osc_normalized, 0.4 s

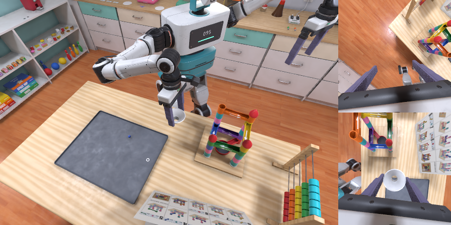R 426 -347 322, 11 6 -99, 51 -86 1, 76. L 496 245 439, 0 0 -100, 0 -100 0, 128. Base. Camera 796 -585 899, -54 30 -78, 50 87 -2

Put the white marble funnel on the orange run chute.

[0.061, 0.599, 0.063, 0.003, -0.017, 0.292, -0.04, 0.000, 0.000, 0.000, 0.000, 0.000, 0.000, -1.00, 0.000, 0.000, 0.000]
